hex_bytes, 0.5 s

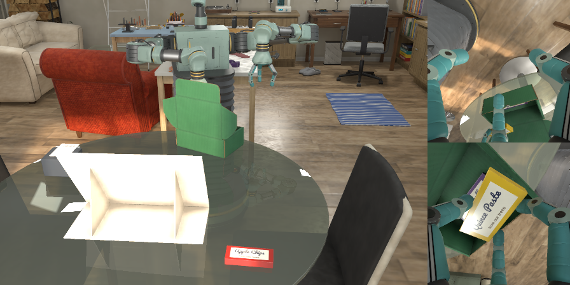R -78 620 1706, -1 100 1, 37 0 93, 59, tips 0 -45 147, 29 17 145, -30 17 146. L 216 548 1889, -1 100 -2, 89 0 -46, 89, tips 0 53 147, 45 -26 147, -45 -26 147. Base. Camera 762, -1 41 91, 100 2 0

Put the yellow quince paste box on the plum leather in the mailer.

58A757A907F78009C1B168008008008008008008008008008088078018008008005E6800800800800800800800800800800800800
